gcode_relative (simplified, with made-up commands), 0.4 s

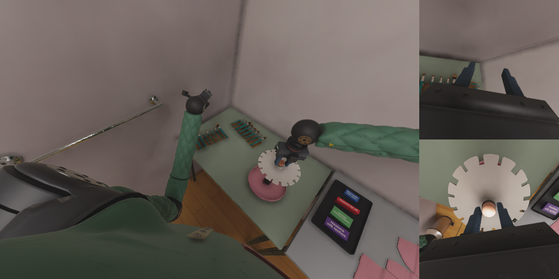R 563 -151 1002, 0 1 -100, 20 -98 -1, 35. L 776 322 1103, 91 18 -37, 41 -55 73, 60. Base. Camera 133 27 1565, 59 25 -77, 38 -92 0

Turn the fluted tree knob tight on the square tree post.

T1 G91 G1 X0.4 Y0.0 Z0.0 A-0.2 B-0.1 C18.3 S25.1
